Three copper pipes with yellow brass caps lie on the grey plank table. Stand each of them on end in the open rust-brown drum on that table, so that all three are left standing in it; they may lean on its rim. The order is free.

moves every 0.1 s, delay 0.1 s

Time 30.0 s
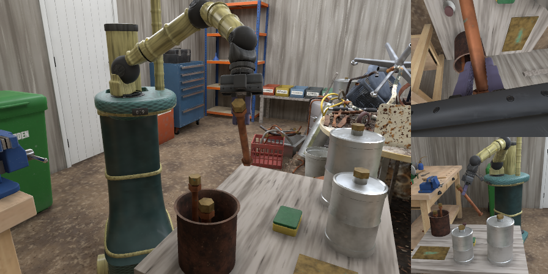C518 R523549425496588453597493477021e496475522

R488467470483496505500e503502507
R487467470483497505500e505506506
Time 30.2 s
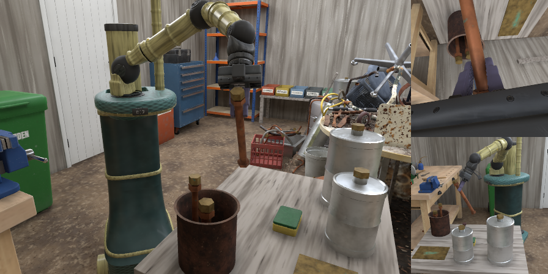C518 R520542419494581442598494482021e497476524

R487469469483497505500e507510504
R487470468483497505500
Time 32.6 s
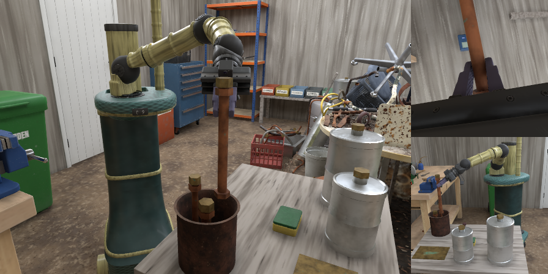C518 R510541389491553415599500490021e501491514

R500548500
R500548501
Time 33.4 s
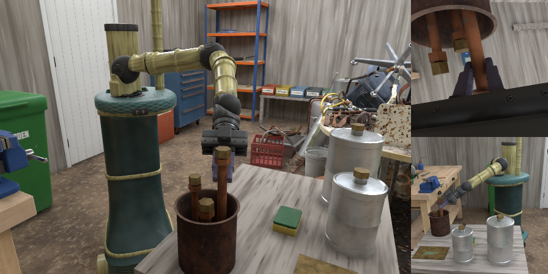C518 R510576389491553416599500490021e506513510

R500504501
hold
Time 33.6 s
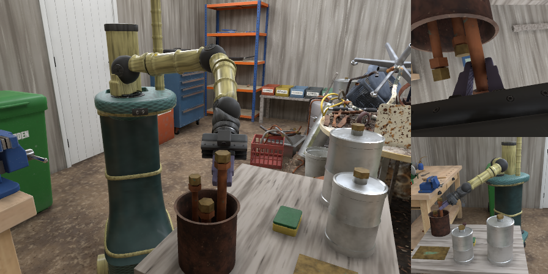C518 R510577389491553416599500490021e506513510

hold
hold
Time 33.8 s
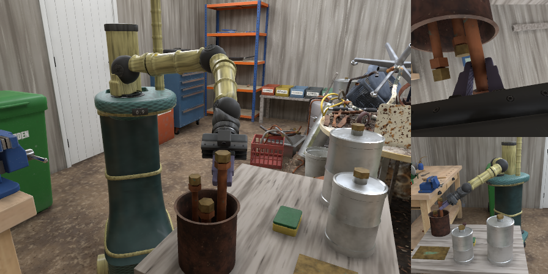C518 R510577389491553415599500490021e506514510

R500499500500500500500
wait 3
R500500500500500500523
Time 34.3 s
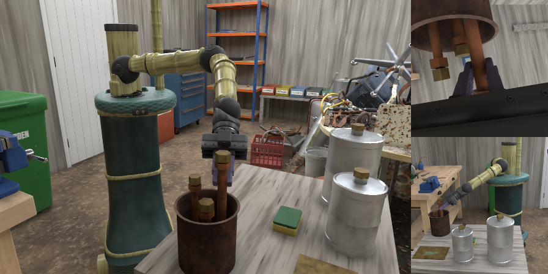C518 R510577389491553415599500490021e506514510

hold
hold
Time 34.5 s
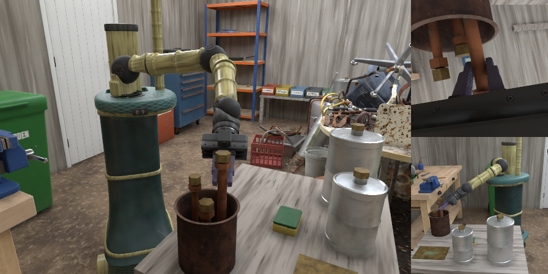C518 R510577389491553415599500490044e506514510

hold
R499498502
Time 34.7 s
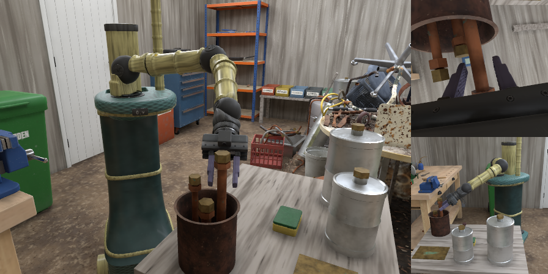C518 R510577390491553415600500490044e506514510

R500496507
R500491514
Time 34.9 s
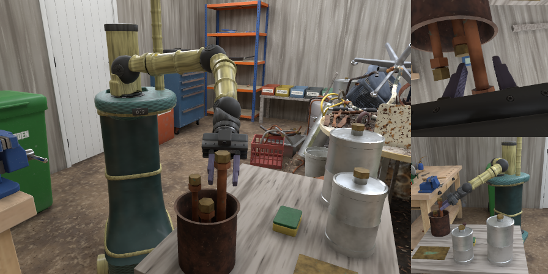C518 R510576391491553415599500490044e507513512

R502483525
R503476532
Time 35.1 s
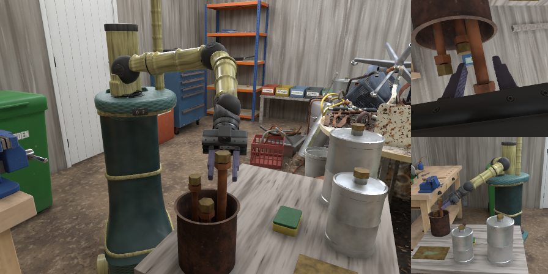C518 R510573396491553415599500490044e508509516

R503470533
R502467530
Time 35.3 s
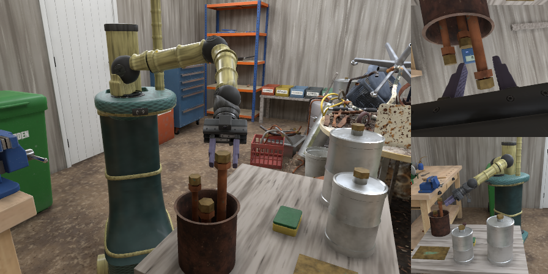C518 R511566403492552415600500490044e508503524

R502471523501500500500
R502478515
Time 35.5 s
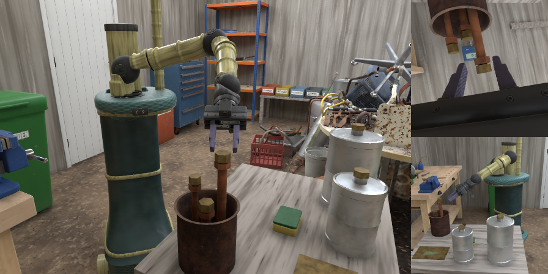C518 R511559409492553416600500490044e508497529

R501487508500500500500
hold
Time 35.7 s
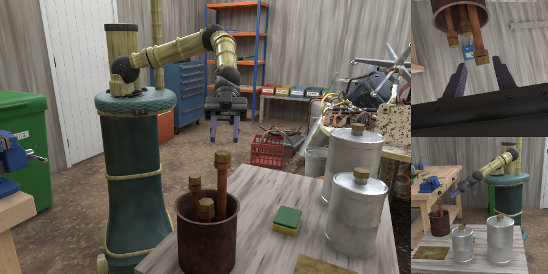C518 R512556410492553416600500490044e507494532

hold
hold
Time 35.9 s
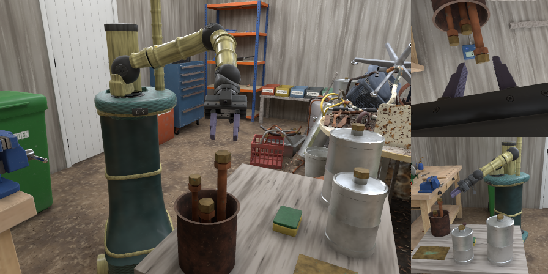C518 R512556410492553416600500490044e507494532

hold
hold
R499500500
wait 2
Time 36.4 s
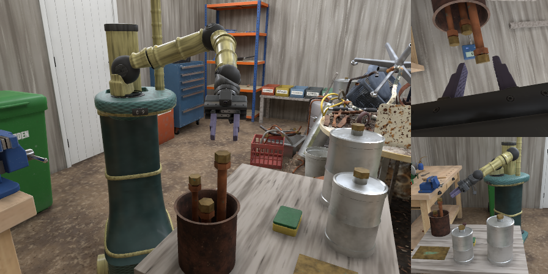C518 R511556411492553416600500490044e507494532

hold
hold
hold
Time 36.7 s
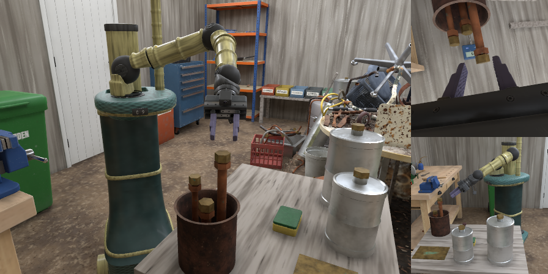C518 R511556411492553416600500490044e507494532

hold
hold
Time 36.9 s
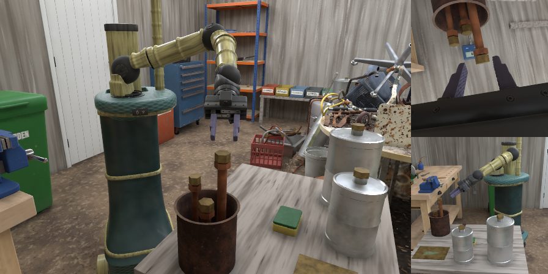C518 R511556410492553416600500490044e507494532

hold
R501500499
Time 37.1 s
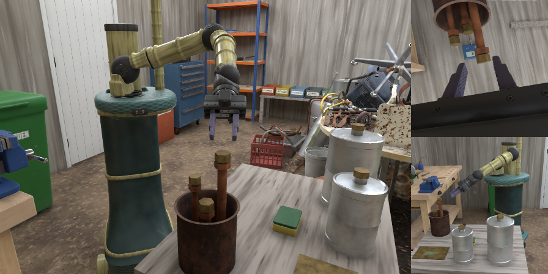C518 R511556411492553416600500490044e507494532

hold
hold
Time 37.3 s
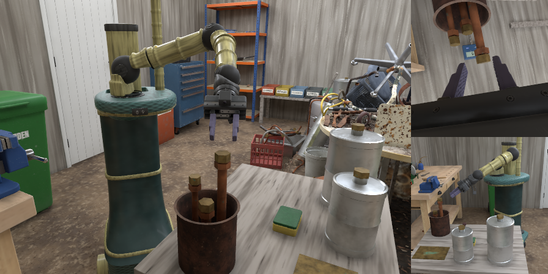C518 R511556410492553416600500490044e507494531

hold
hold
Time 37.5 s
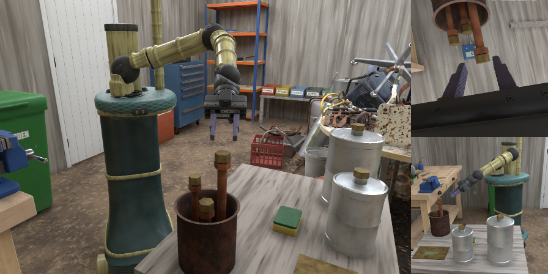C518 R511556410492553416600500490044e507494531

hold
hold
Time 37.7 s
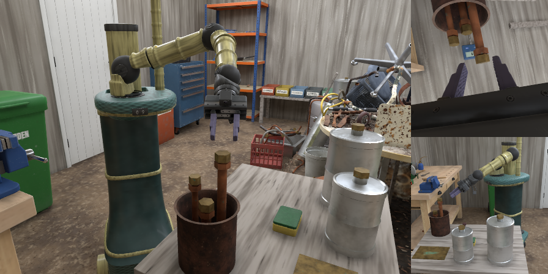C518 R512556410492553416600500490044e507494531

done
